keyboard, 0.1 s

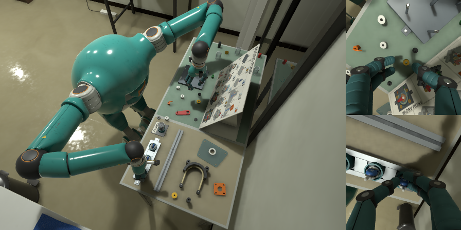R -137 916 256, 0 100 0, 1 0 -100, 9, tips 0 -15 146, 12 7 146, -12 16 147. L 114 853 686, 0 100 0, 94 0 35, 30, tips 0 24 145, 12 -23 147, -12 -23 147. Base. Camera 965, 0 86 51, 100 0 0

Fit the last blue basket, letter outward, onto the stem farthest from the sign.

R> r1 z6 index 0 2 0
